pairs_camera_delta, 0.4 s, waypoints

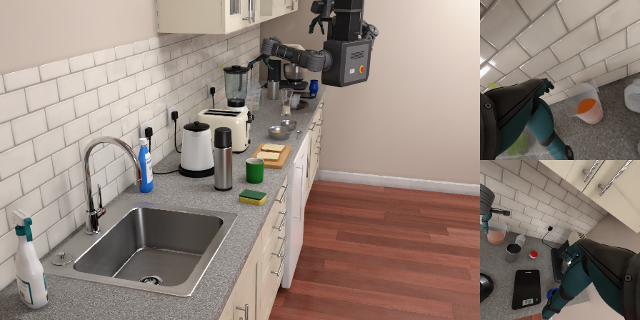R 553 -921 3460, 0 94 35, -70 -25 67, 96, tips 15 -12 123, 21 106 124, 4 106 125, -13 107 122. L 146 -636 3422, 1 94 34, 100 -1 2, 96, tips 15 36 106, 21 -130 107, 4 -131 108, -13 -131 105. Base. Camera 1733, 0 -94 -35

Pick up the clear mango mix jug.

R: position x=+0 y=+0 z=+0 | L: position x=-73 y=+5 z=+59 rotation rx=+0.1 ry=-14.8 rz=-5.0 thumb thumb_x=+0 thumb_y=+0 thumb_z=+0 index index_x=+0 index_y=+0 index_z=+0 middle middle_x=+0 middle_y=+0 middle_z=+0 ring ring_x=+0 ring_y=+0 ring_z=+0
